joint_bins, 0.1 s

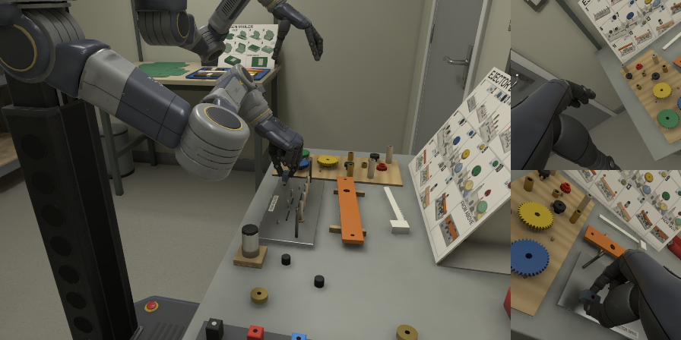R joints -4 62 -88 93 25 -98 96, 413 96 43, 0 0 -100, 100 -6 0, 2, tips 15 34 124, 16 58 125, 7 45 64, -10 42 56, -22 41 51. L joints 87 77 -51 117 79 -97 21, 392 363 272, 0 0 -100, -100 0 0, 96, tips 15 12 123, 21 -106 124, 4 -106 125, -13 -107 122, -28 -104 102. Torso joints 567. Base. Camera 545 -718 426, -22 88 -42, 97 24 -2

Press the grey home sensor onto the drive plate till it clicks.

129 128 127 129 128 129 127 0 128 128 128 128 128 128 128 128 128 128 128 128 128 128 128 128 128 128 128 128 128 128 255 128 128 128 128 128 128 128 128 128 128 128 128 128 128 128 128 128 128 128
